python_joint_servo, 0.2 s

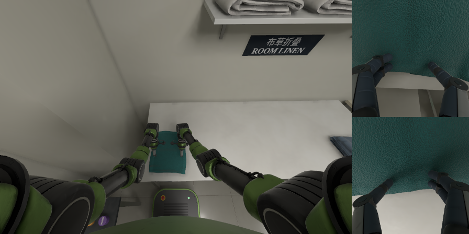R joints -21 24 42 14 -104 21, 463 -44 826, -1 0 -100, 100 -2 -1, 74, tips 0 -46 146, 12 45 147, -12 45 147. L joints -8 17 53 5 -110 7, 466 162 827, 0 0 -100, -100 1 0, 74, tips 0 46 146, 12 -45 147, -12 -45 147. Torso joints 807. Base. Head 0 55. Camera 107 1 1802, 57 0 -82, 0 -100 0
right.servo_j([-0.370, 0.423, 0.730, 0.252, -1.811, 0.364])
right.gripper.move(0.074)
right.move_thumb(0.000, -0.046, 0.146)
right.move_index(0.012, 0.045, 0.147)
right.move_middle(-0.012, 0.045, 0.147)
left.servo_j([-0.133, 0.305, 0.921, 0.081, -1.918, 0.124])
left.gripper.move(0.074)
left.move_thumb(0.000, 0.046, 0.146)
left.move_index(0.012, -0.045, 0.147)
left.move_middle(-0.012, -0.045, 0.147)
torso.move(0.807)
base.move(0.000, 0.000, 0.000)
head.move(0.001, 0.958)

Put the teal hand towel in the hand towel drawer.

right.servo_j([-0.370, 0.438, 0.688, 0.250, -1.785, 0.358])
left.servo_j([-0.132, 0.311, 0.900, 0.080, -1.902, 0.123])
left.gripper.move(0.075)
head.move(-0.002, 0.958)
